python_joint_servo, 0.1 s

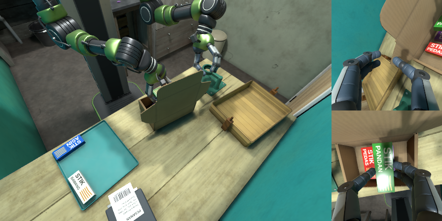R joints -23 14 91 34 -72 110, 572 49 896, 26 6 -96, -5 -100 -7, 37, tips 0 -32 145, 12 21 146, -12 21 147. L joints 15 11 105 34 -105 -1, 638 232 1008, 81 -32 -49, -59 -39 -71, 26, tips 0 22 146, 12 -21 146, -12 -21 146. Torso joints 673. Base. Camera 926 -194 1413, -45 35 -82, 56 82 5
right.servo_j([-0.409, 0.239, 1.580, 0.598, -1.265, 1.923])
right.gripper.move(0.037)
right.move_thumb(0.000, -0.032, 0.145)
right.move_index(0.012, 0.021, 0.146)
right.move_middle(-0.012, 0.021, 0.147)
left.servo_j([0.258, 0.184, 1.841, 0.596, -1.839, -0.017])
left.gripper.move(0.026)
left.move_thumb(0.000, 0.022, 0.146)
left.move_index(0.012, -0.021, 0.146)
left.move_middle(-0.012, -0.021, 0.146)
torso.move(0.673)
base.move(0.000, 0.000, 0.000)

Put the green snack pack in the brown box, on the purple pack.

right.servo_j([-0.403, 0.247, 1.549, 0.607, -1.248, 1.903])
right.gripper.move(0.022)
right.move_thumb(0.000, -0.024, 0.143)
right.move_index(0.012, 0.015, 0.144)
right.move_middle(-0.012, 0.012, 0.144)
left.servo_j([0.259, 0.185, 1.840, 0.597, -1.840, -0.017])
